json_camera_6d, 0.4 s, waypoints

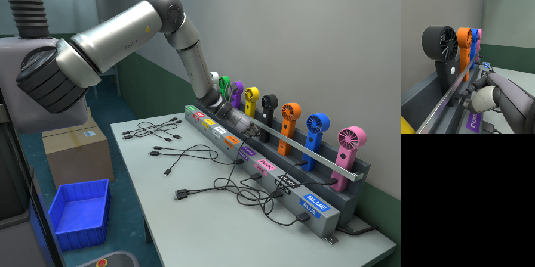R 182 0 801, 66 51 56, 39 40 -83, 1, tips 13 30 104, 13 49 106, 6 37 53, -8 36 47. Base. Camera 1269, 1 -90 -43
{"arm": {"position": [0.182, 0.000, 0.801], "rotation": [0.644, -0.763, -0.066, 0.391, 0.402, -0.828], "gripper": 0.001, "thumb": [0.013, 0.030, 0.104], "index": [0.013, 0.049, 0.106], "middle": [0.006, 0.037, 0.053], "ring": [-0.008, 0.036, 0.047]}, "base": [0.000, 0.000, 0.000]}

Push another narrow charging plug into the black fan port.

{"arm": {"position": [0.190, 0.000, 0.807], "rotation": [0.640, -0.765, -0.073, 0.398, 0.411, -0.820], "gripper": 0.000, "thumb": [0.020, 0.058, 0.091], "index": [0.020, 0.019, 0.089], "middle": [0.006, 0.037, 0.053], "ring": [-0.008, 0.036, 0.047]}, "base": [0.000, 0.000, 0.000]}
